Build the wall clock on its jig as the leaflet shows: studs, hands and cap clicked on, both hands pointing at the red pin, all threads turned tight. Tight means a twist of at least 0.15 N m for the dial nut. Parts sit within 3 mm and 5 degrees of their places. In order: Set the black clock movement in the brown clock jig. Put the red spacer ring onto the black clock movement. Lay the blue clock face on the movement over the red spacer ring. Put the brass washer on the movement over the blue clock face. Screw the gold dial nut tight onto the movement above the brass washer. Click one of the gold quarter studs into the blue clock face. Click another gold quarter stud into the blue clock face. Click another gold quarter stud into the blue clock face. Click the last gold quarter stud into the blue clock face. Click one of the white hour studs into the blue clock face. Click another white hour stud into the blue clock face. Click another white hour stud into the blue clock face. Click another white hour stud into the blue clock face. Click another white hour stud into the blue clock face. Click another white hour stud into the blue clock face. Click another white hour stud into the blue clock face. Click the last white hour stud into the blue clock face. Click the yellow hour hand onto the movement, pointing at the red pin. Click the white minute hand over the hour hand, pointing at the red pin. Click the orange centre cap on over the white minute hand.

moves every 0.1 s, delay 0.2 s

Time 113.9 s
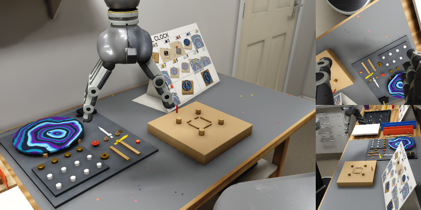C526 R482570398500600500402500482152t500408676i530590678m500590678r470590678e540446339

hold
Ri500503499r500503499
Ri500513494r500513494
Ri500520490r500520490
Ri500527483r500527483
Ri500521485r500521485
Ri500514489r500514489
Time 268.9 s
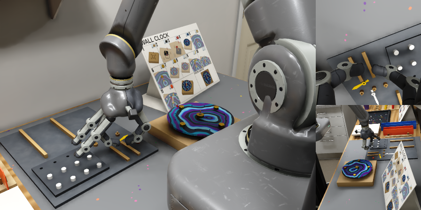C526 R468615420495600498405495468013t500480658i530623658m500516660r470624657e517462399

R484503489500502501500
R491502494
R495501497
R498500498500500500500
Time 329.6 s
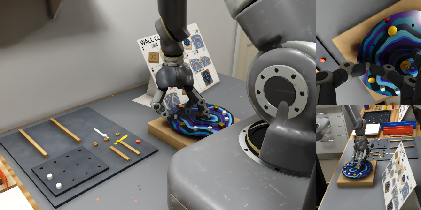C526 R513610457506600501598494521005t500484658i530596676m500512660r470596676e509463395

R500504500500500499500
R499506500501500497500
R499508499501500496500
R499510499501500497500
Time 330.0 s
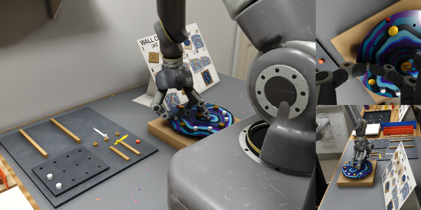C526 R513611457507600501597493521005t500484658i530594676m500512660r470595676e508464396

R500513499500500498500
Rt500504498m500490496
hold
R501506500
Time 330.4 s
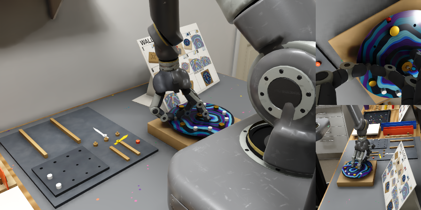C526 R513613457512599503597487521006t500485657i530595676m500514658r470596676e503466395

R501502500499500503500
R501501500
R501500500499500503500
R500500500
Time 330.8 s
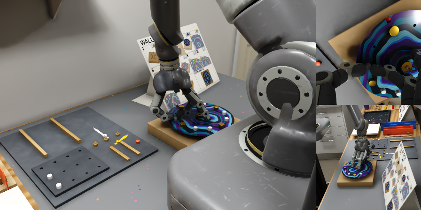C526 R513612457511599503597489521006t500484657i530595676m500513659r470596676e504466395

hold
hold
Rt500503499m500496498
Rt500500499m500499500r500501500
Rt500498500m500502500r500501500
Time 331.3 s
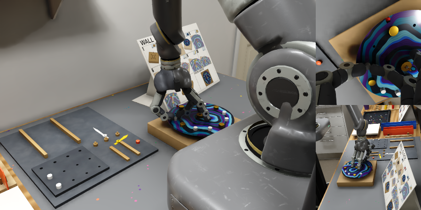C526 R513612457510599502597490521006t500484658i530595676m500513660r470596676e505465395

Rt500497500m500503500r500499500
Rm500503500r500499500
Ri500502499m500503500r500501499
Ri500504498r500503499
Ri500505498r500503499
R500497499r500502499
R499491499
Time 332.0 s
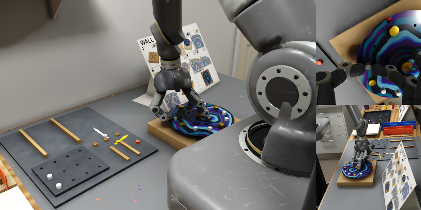C526 R513612457510600502597490521012t500481658i530597674m500516660r470599675e506465395

R491489493500501501500i500507497r500507496
R478492481500502501500i500514492r500515490
R466496470500502500500i500517489r500516489
R458501464500503500500i500515489r500515489
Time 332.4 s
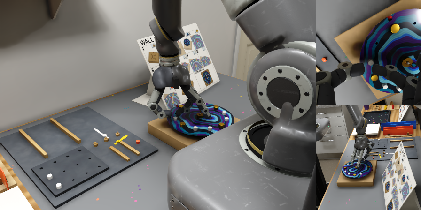C526 R510609455508600502598492520012t500481658i530604671m500517660r470604672e506463393

R454505461500504501500i500511492r500510493
R454506461499503501500r500507495
R454506460499503501500i500503497r500504497
R453507460500503501500
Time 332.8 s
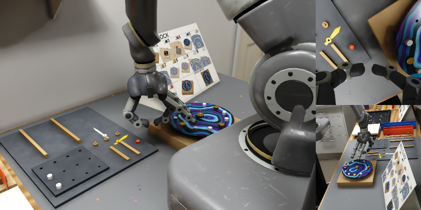C526 R491609439508600502599492515013t500481658i530622659m500517660r470622659e499461382

R453507460500504501500i500501499
R454507460499504500500
R454507461499503501500
R454507461500503501500e485507476
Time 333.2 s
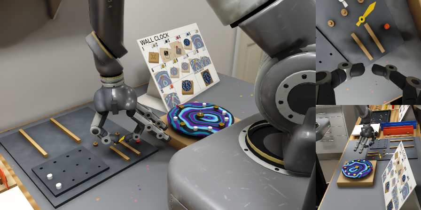C526 R471612421507600501599493509013t500481658i530624657m500517660r470624658e489462370

R455506461500503501500
R456506462500503501500
R461505467500503501500
R470504474500502501500
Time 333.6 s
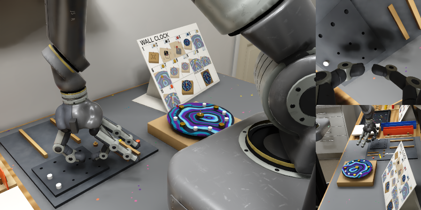C526 R448615402506600501600494504013t500481658i530624657m500517660r470624658e479467355

R479503482499501501500
R486502488499501501500
R491501493
R496500496
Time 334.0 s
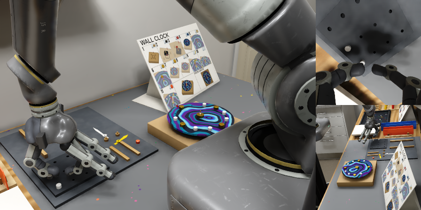C526 R438617394506600500600494501013t500481658i530624657m500517660r470624658e476470350

R498500499
R499500500
hold
hold
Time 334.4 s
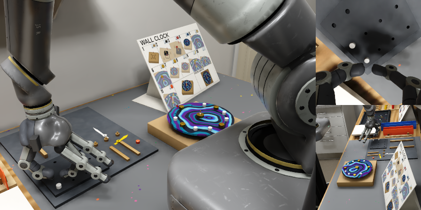C526 R436617392505600500600495501013t500481658i530624657m500517660r470624658e475471348

R500506500
R500512500
R500515500
R500513501
R501508501
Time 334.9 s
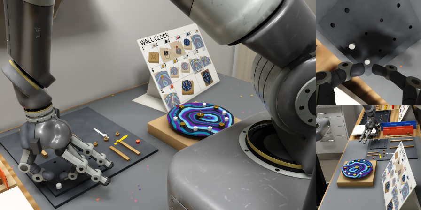C526 R436620392505600500600495501013t500481658i530624657m500517660r470624658e474472349

R501504500
hold
hold
R500500500t500504500m500496500
